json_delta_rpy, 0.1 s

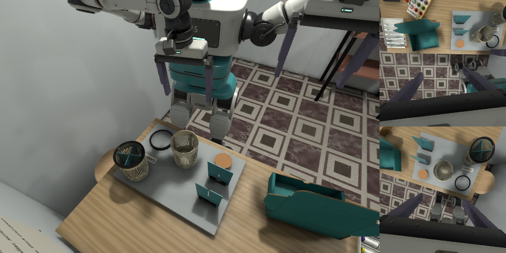R 375 66 256, 1 7 -100, -2 -100 -7, 128. L 348 371 371, 0 0 -100, 0 -100 0, 128. Base. Camera 814 247 664, -59 -24 -77, -34 94 -3

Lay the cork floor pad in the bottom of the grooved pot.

{"right": {"position": {"x": 6.7, "y": 0.0, "z": 2.7}, "rotation": {"roll": 3.6, "pitch": 0.2, "yaw": -0.5}, "grip": 0.69}}
